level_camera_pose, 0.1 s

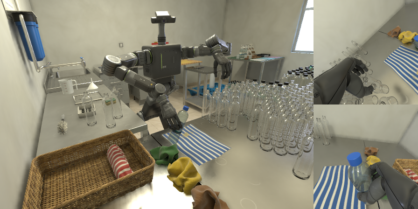R 104 461 820, 44 90 1, 8 -3 -100, 51, tips 16 11 124, 21 77 125, 4 77 126, -13 71 121, -27 72 109. L 374 242 1011, 0 100 0, -37 0 93, 46, tips 15 -16 125, 21 -77 125, 4 -78 126, -13 -78 122, -28 -80 109. Base. Camera 604, -2 38 93, 100 4 0
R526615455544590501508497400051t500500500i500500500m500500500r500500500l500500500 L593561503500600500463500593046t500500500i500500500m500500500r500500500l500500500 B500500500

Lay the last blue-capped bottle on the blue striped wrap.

R529618457533595500513495401037t502533493i499483496m501487497r501497499 L593560503500600500463500593046
